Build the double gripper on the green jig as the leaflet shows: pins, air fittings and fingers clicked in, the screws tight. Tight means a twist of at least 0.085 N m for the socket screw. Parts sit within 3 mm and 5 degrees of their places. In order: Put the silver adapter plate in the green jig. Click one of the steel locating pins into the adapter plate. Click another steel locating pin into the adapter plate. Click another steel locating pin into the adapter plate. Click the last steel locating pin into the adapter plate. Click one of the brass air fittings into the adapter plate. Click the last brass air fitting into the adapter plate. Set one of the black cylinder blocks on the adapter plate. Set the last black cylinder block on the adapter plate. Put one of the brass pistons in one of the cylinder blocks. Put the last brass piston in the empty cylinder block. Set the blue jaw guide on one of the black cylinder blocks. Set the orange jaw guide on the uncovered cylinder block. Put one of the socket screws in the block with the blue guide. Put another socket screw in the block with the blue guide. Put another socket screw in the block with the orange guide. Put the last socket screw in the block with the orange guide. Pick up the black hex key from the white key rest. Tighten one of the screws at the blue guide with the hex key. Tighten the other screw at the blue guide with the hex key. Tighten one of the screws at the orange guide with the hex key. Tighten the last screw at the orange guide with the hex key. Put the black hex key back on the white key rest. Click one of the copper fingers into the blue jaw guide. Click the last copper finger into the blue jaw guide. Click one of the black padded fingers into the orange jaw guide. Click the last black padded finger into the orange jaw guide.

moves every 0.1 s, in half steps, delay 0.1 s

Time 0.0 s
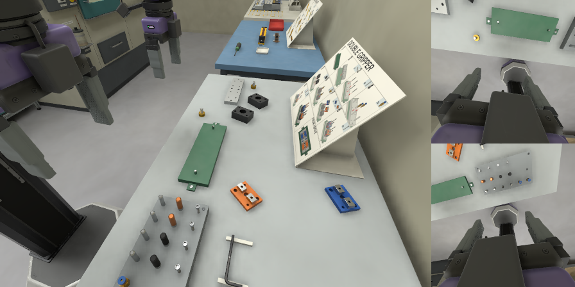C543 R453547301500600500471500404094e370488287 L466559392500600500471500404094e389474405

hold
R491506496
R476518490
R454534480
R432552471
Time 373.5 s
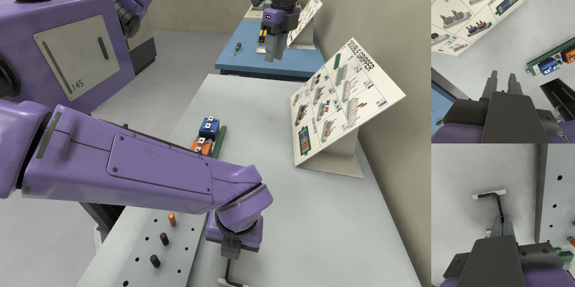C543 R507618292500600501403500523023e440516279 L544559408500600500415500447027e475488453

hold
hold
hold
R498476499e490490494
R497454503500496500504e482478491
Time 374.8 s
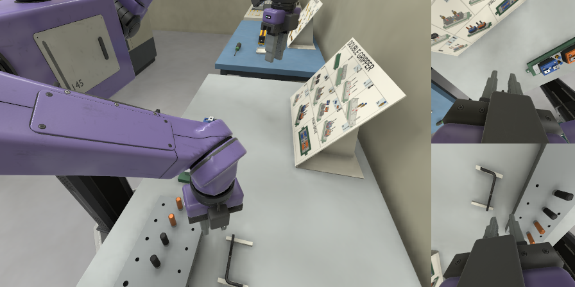C543 R497604299500600501405501468027e429508273 L544559408500600500415500447027e475488453

R448466539499420502500e465494480
R446466539500420500500e465498480
R448466539502420501500e465498480
R448468538502422501500e467502480
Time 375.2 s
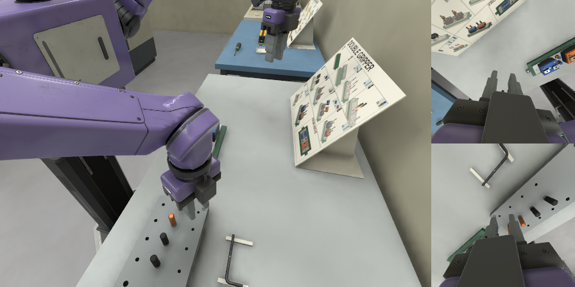C543 R487597307500600500436500424027e420507268 L544559408500600500415500447027e475488453

R456476534499430502500e477502487
R463486528499444502500
R475502518499462502500
R485516511
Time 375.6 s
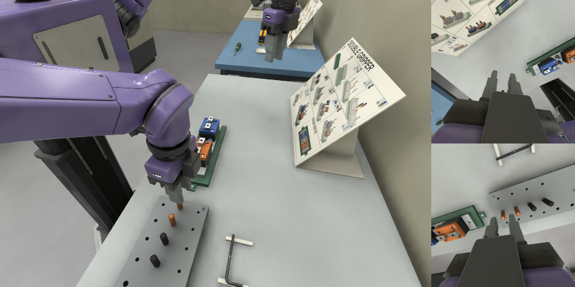C543 R480593313500600500470500405027e417507266 L544559408500600500415500447027e475488453

R494518504500492500500
hold
hold
hold
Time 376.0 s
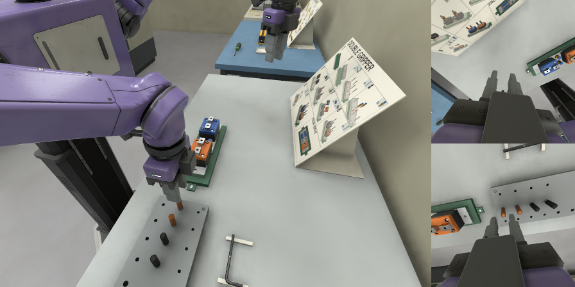C543 R478595313500600500476500403027e418508266 L544559408500600500415500447027e475488453

hold
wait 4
R497518501
R497536501
R496556500
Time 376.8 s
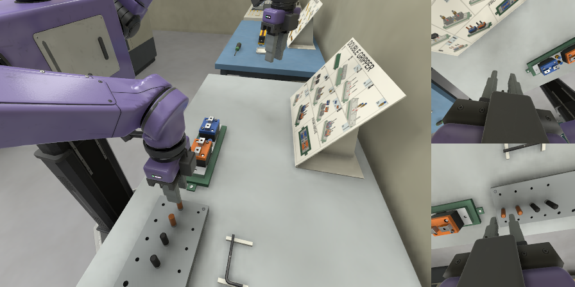C543 R478597313500600500476500403027e418508266 L544559408500600500415500447027e475488453

R497562501500498500500e523528501
R500554500e517528496
R500542500
R500524500
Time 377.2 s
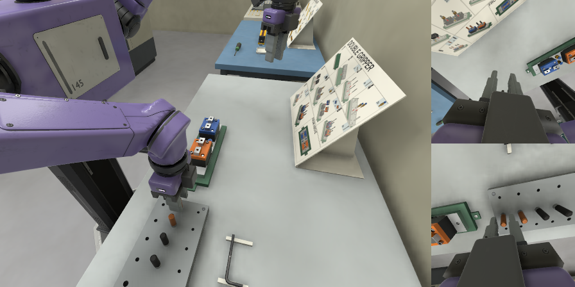C543 R478607313500600500476500403027e421512266 L545559408500600500415500447027e475488453

hold
R499502502500500500500
R499500502500500500474
hold
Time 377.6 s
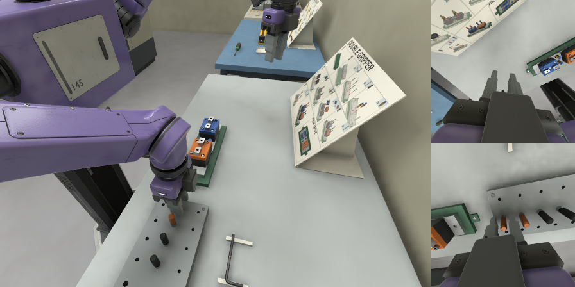C543 R478609314500600500476500403024e422513266 L544559408500600500415500447027e475488453

hold
hold
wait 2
R500480500
R500458500
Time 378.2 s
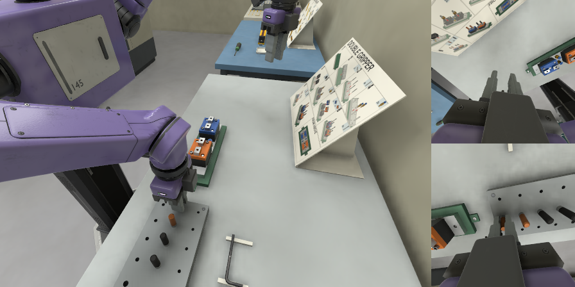C543 R478609314500600500476500403012e422513266 L544559408500600500415500447027e475488453

R500436500
R500426500
R501420503e476472501
R503422510e481472503
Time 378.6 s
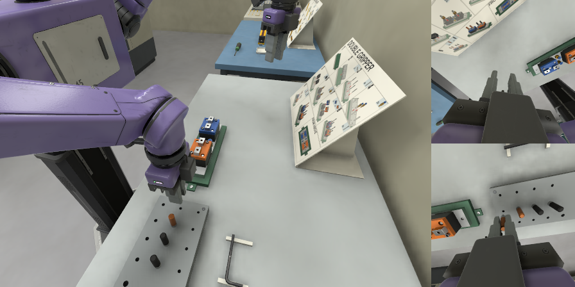C543 R478598314500600500476500403012e419509266 L544559408500600500415500447027e475488453

R507430531e500472515
R513444555
R522462586
R527478610
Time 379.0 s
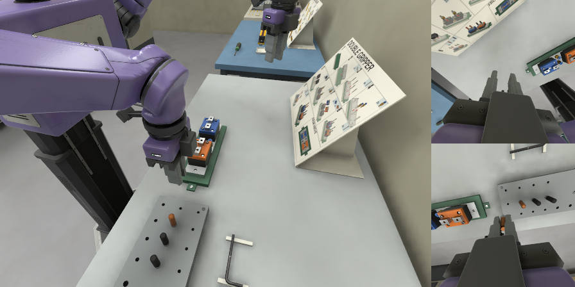C543 R480586321500600500476500403012e420502270 L544559408500600500415500447027e475488453

R530488624e578474579
R530494629e579482583
R530494629e574490585
R529494628e569492592
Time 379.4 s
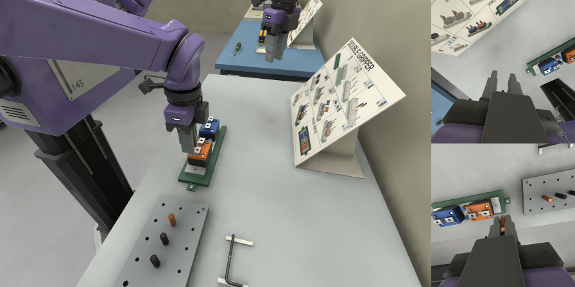C543 R485584342499600499476499403012e434498285 L545559408500600500415500447027e475488453

R528494630e563496596
R530494630e558500598
R530494630e552506601
R530494629e547512603
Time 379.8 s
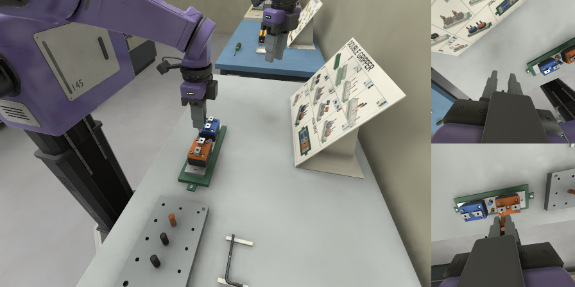C543 R490583364499600499476499403012e444498302 L544559408500600500415500447027e475488453

R528496619e538516599
R526500607e531520590
R519516581
R514532557
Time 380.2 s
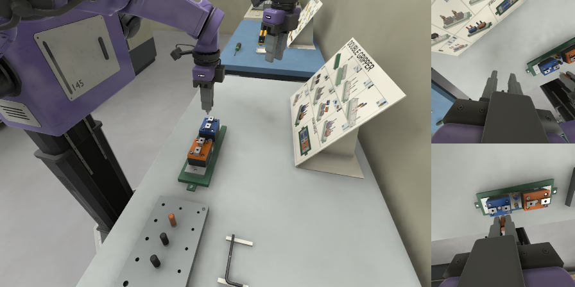C543 R495584383499600499477499403012e450501318 L544559408500600500415500447027e475488453

R508540529
R504538510
R501524503
hold
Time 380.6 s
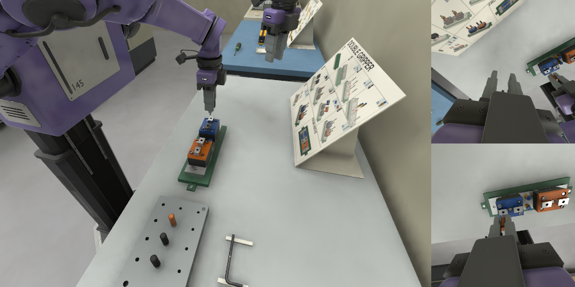C543 R496589387500600500476500403012e452504322 L545559408500600500415500447027e475488453

hold
hold
hold
R501500498
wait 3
R501504498
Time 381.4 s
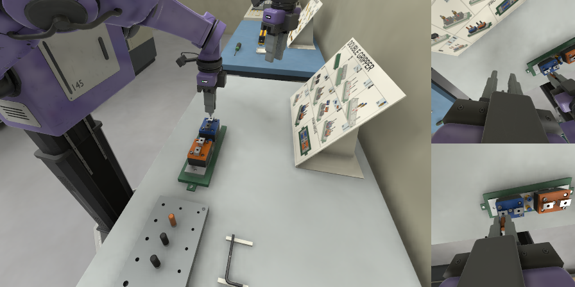C543 R496590387500600500476500403012e453504322 L544559408500600500415500447027e475488453

R503510499
R503514499
R503514499
R500518500
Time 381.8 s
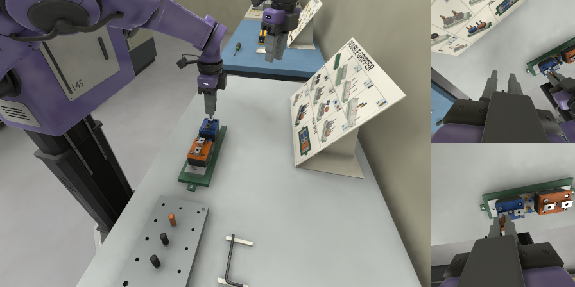C543 R496592387500600500476500403012e453505322 L544559408500600500415500447027e475488453

R500522500
R500524500
R500524500e507514499
hold
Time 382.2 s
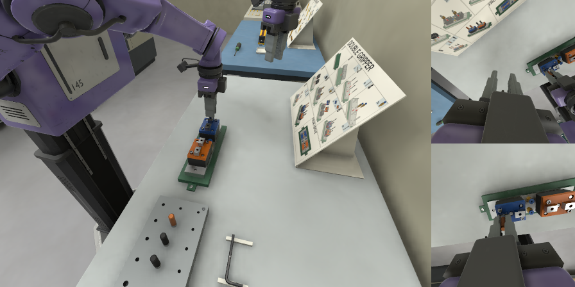C543 R496594387500600500476500403012e454506323 L544559408500600500415500447027e475488453

hold
R501512498
R501506498
R501500498
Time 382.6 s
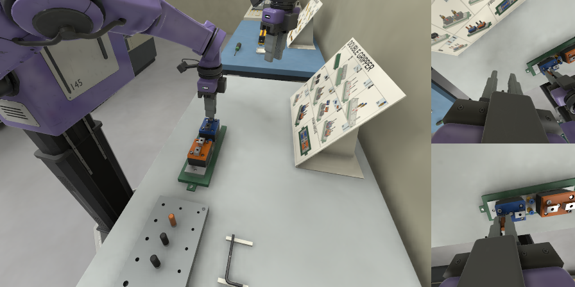C543 R496594387500600500476500403012e454507322 L544559408500600500415500447027e475488453

R501496498
hold
hold
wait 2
R500500500500500500511
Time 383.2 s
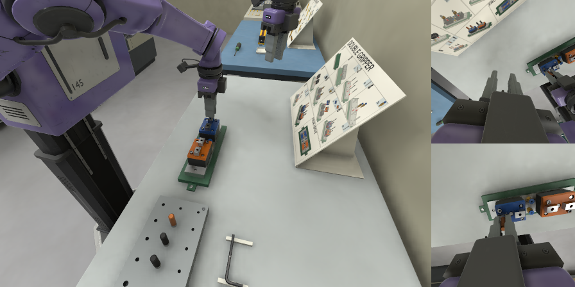C543 R496594387500600500476500403012e454506322 L544559408500600500415500447027e475488453

hold
R500500500
hold
hold
hold
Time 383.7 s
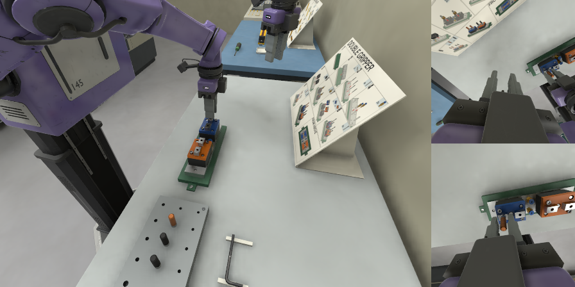C543 R496594387500600500476500403023e454506322 L544559408500600500415500447027e475488453

R498480499
R499458497
R496434488e483470483
R493426474500500500504e478466468
R486438445e473466444
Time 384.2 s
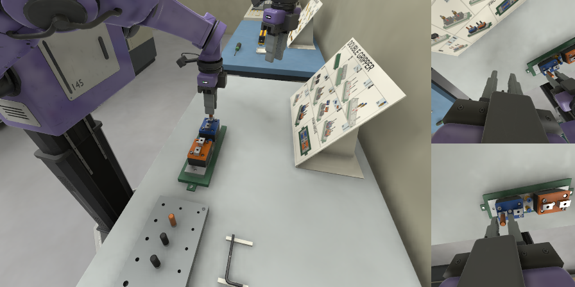C543 R496589386500600500476500403023e452503321 L545559408500600500415500447027e475488453

R480460415e468468423
R472482392e463476405
R469492378e457482399
R469498373e451490396
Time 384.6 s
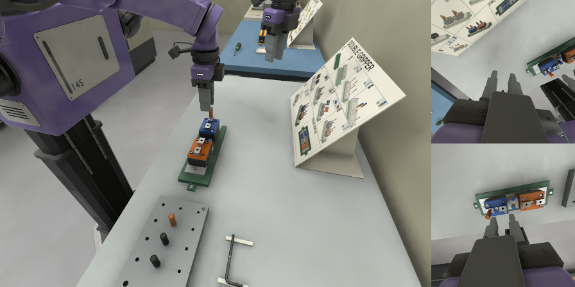C543 R493580374500600500476500403027e447498309 L544559408500600499415500447027e475488453

R468500371e445494396
R467502373e439500400
R468502371e434506402
R468502371e429512407
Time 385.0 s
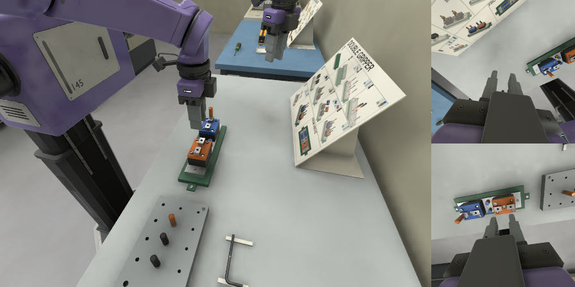C543 R488580353501600501476501403027e438496291 L544559408500600500415500447027e475488453

R468500371e424516411
R468502371e419522416
R468502371e415528421
R467502373e414534429
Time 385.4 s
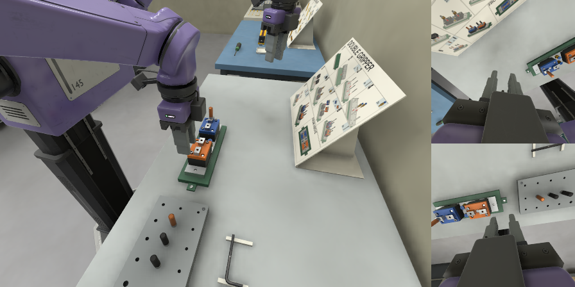C543 R482580328501600501476501403027e421500272 L544559408500600500415500447027e475488453

R469506378e416538436
R473520395e432540449
R479538418e453540462
R485558447e479536477
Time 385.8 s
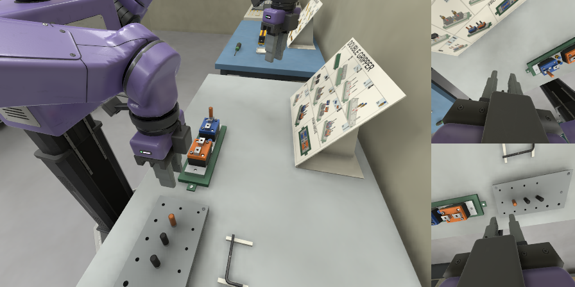C543 R477581310501600501477501403027e410505264 L544559408500600500415500447027e475488453

R492572471e501532487
R496580488e516530493
R499582497e523528496
R498580499e524528499
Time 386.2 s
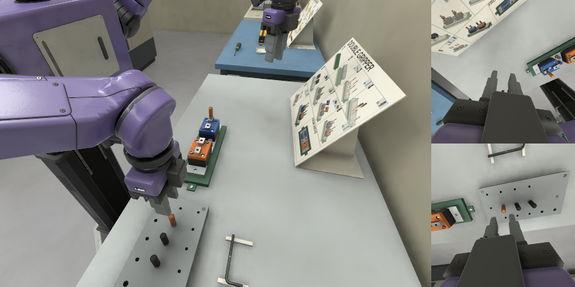C543 R476592303500600500476500403027e408511260 L544559408500600500415500447027e475488453

R498576499e522528498
R498564499500502500500
R500548500
R500526500
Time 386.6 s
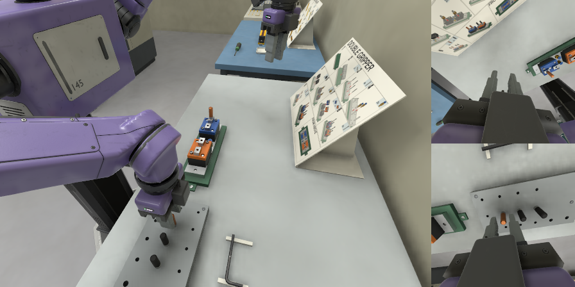C543 R475605303500600500476500403027e413516260 L544559408500600500415500447027e475488453

hold
R499502502
R499500502500500500473
hold
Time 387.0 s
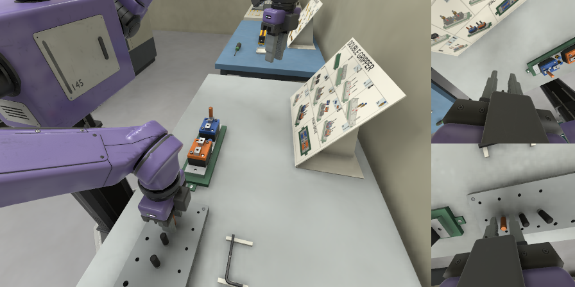C543 R475609303500600500476500403027e414517260 L544559408500600500415500447027e475488453

R500500500
hold
hold
hold
R500480500
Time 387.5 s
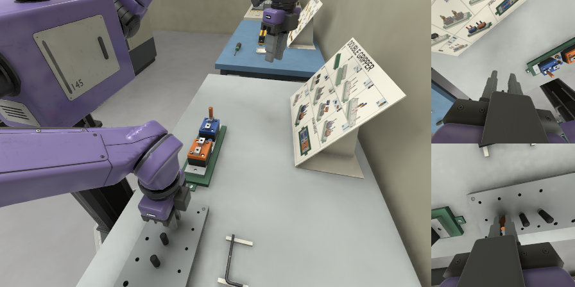C543 R475609303499600500476500403012e414517260 L544559408500600500415500447027e475488453

R500460500
R500438500
R500426500e475478499
R500420504
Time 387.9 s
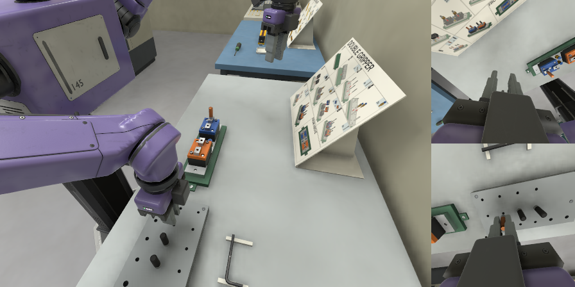C543 R475602303500600500476500403012e412514260 L545559408500600500415500447027e475488453

R503420510
R507430531
R514442555
R522462586e555460541
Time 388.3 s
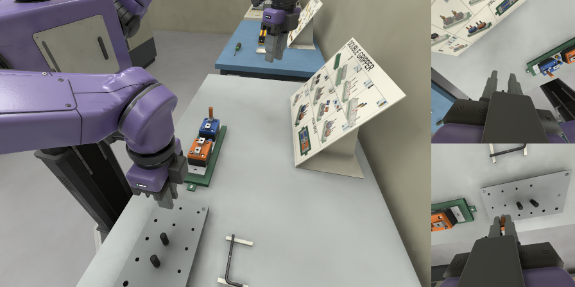C543 R476589306500600500476500403012e409510261 L544559408500600500415500447027e475488453

R527478610e574464553
R530490624e584468564
R532494629e585470573
R530494630e582474580
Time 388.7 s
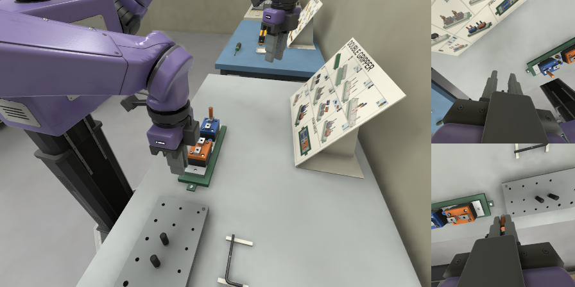C543 R481585324499600499476499403012e420503270 L544559408500600500415500447027e475488453

R530494629e578480585
R530494629e572486589
R532494629e568492594
R532494631e563496596
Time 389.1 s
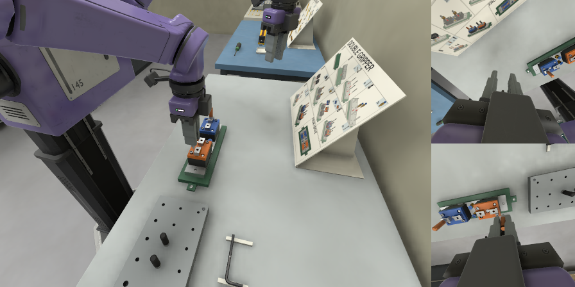C543 R486584346499600499476499403012e434499285 L544559408500600500415500447027e475488453

R530494629e558500598
R529496621e548506595
R525500609e540510587
R520516584
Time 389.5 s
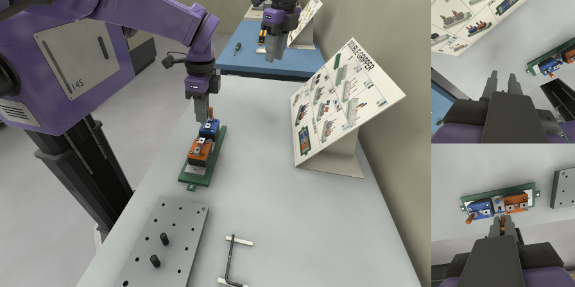C543 R491583367499600499476499403012e445498302 L544559408500600500415500447027e475488453

R514532557
R508540529
R504538510501498498500
R501524503501498498500
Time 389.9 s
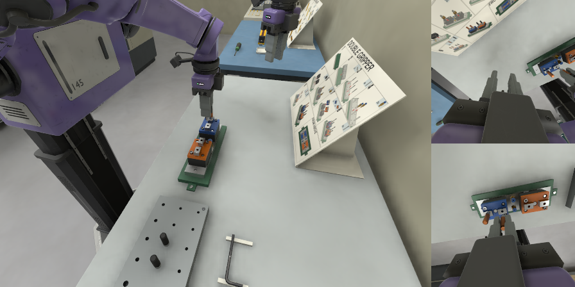C543 R493589377499600500476500403012e450502313 L545559408500600500415500447027e475488453

R500512500
hold
hold
hold
hold
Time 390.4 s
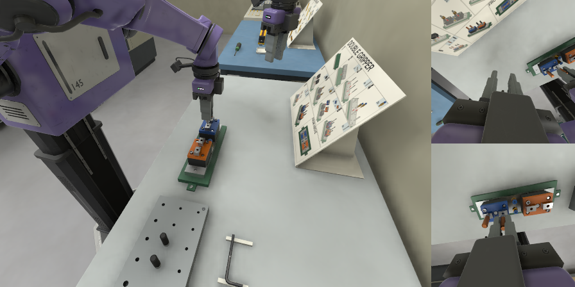C543 R493590377500600500476500403012e451502313 L544559408500600500415500447027e475488453

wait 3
R500504500
R500510500
R500514500
R500514500
R500518500
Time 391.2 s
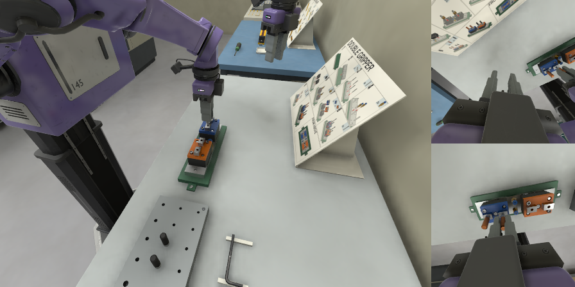C543 R494592377500600500476500403012e451503313 L544559408500600500415500447027e475488453

R500522500e507516499
R500524500
R500520500
R500520500
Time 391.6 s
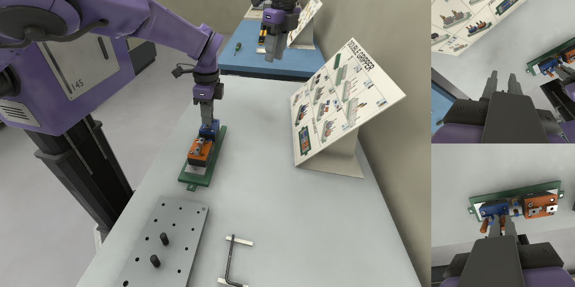C543 R493594377500600500476500403012e452505313 L544559408500600500415500447027e475488453

hold
R500512500
R500506500
R500500500
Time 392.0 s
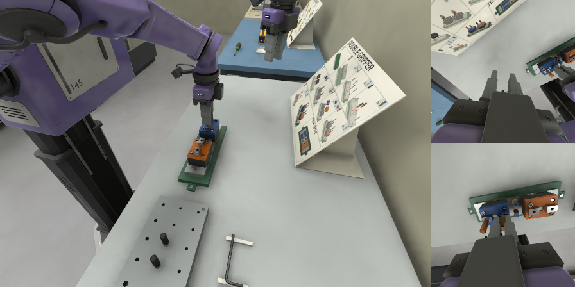C543 R493594377500600500476500403012e452505313 L544559408500600500415500447027e475488453

R500496500
R500494500
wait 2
R500496500
R500498500500500500511
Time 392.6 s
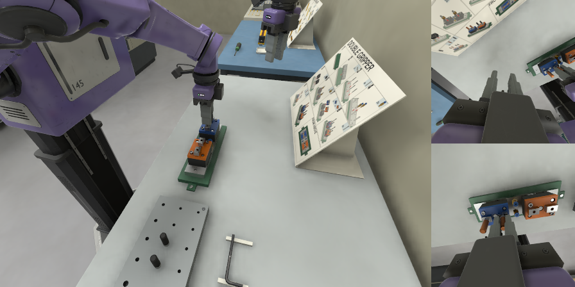C543 R493594377500600500476500403012e452505313 L545559408500600500415500447027e475488453

hold
hold
hold
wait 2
R500480500
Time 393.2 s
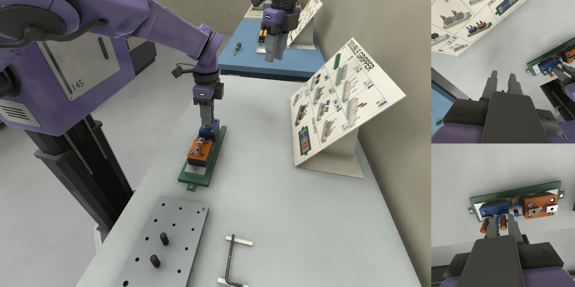C543 R494594377500600500476500403023e452504313 L544559408500600500415500447027e475488453

R499458497
R496434488e481472482
R492428471500500500504e475468466
R486440443e467470444
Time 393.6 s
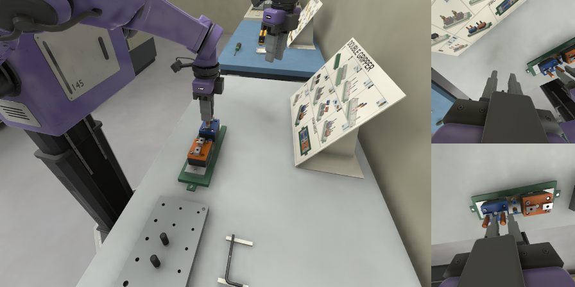C543 R493587376500600500476500403023e449500310 L545559408500600500415500447027e475488453

R478462414e459476425
R473482390e452486410
R471494379e447494401
R469500373e441500401
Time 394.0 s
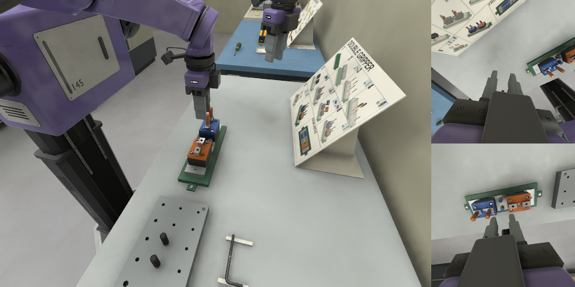C543 R490580364501600500476501403027e443497300 L544559408500600500415500447027e475488453

R468502371e434506402
R468502371e428510405
R468502371e424516409
R468500371e419522416
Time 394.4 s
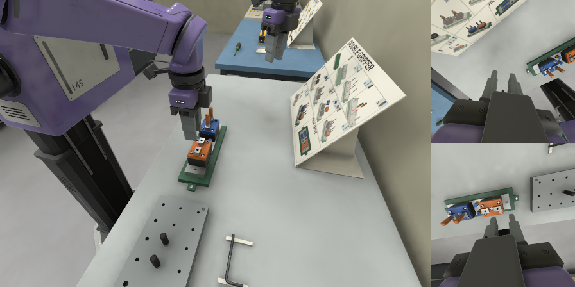C543 R485580343501600501476501403027e432498283 L544559408500600500415500447027e475488453

R466502370e415528421
R468502371e411534426
R467502373e410538434
R467502373e412544441
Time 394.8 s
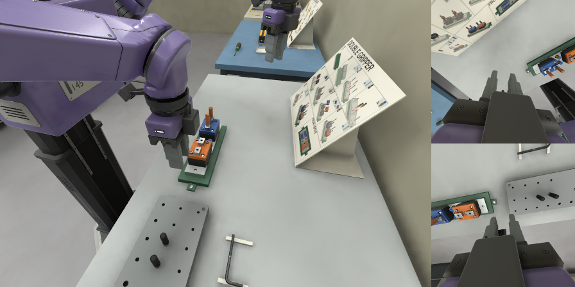C543 R480580321501600501476501403027e418502269 L544559408500600500415500447027e475488453

R467506377e415548449
R474520393497502501500e430548459
R478538416
R487558445
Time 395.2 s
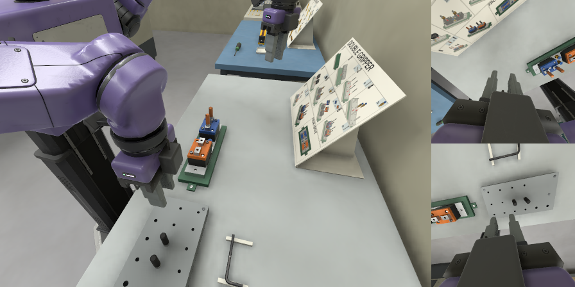C543 R475581300501600501476501403027e403510259 L544559408500600500415500447027e475488453

R492572471
R498580488
R499582497
R498580499500500500500e520526497
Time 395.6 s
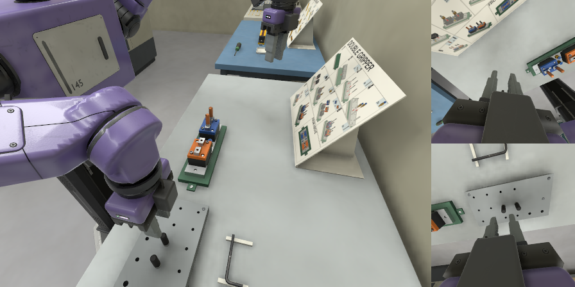C543 R473594293500600500476500403027e401516257 L544559408500600500415500447027e475488453

R498576499e520526497
R498564499e516522498
R500548500e513514499
R500528500
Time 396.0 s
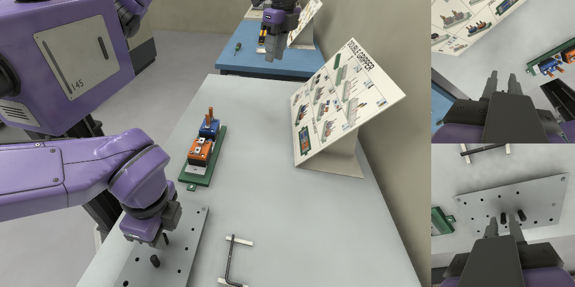C543 R473605293500600500476500403027e404519256 L544559408500600500415500447027e475488453

hold
hold
R499500502500500500473
hold
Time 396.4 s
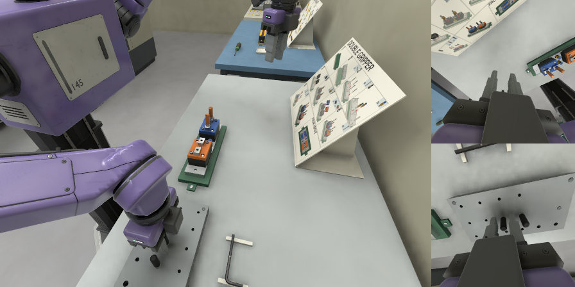C543 R473609293500600500476500403022e405520256 L544559408500600500415500447027e475488453

hold
R500498500
hold
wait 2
R500480500
